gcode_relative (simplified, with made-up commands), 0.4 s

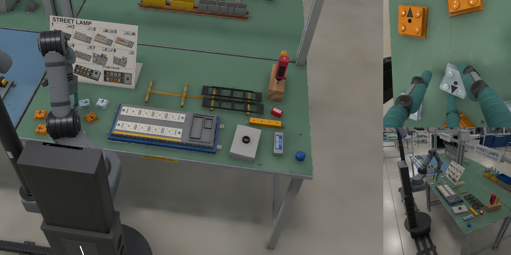R 404 231 26, -26 6 -96, 67 73 -13, 51. Base. Camera -782 -449 1453, 65 6 -76, 14 -99 3

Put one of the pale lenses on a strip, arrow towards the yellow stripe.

G91 G1 X-0.1 Y0.1 Z11.0 A0.0 B0.0 C0.0 S44.9
